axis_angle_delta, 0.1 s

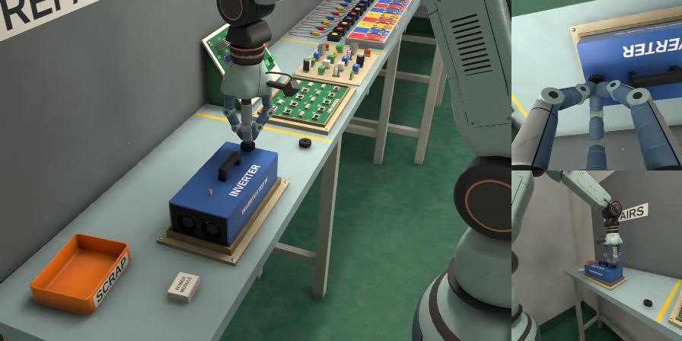R 406 -112 117, -1 0 -100, 63 78 0, 0, tips 0 -8 145, 6 3 145, -6 3 145. Base. Camera 48 700 613, 33 -77 -54, -92 -39 0

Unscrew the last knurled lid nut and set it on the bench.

position: 0.0 0.0 0.0; rotation: 0.00 0.00 -1.00 29.5; gripper: 0.4; thumb: 0.0 -0.2 0.1; index: 0.3 0.2 0.2; middle: -0.2 0.2 0.1
base: 0.0 0.0 0.0
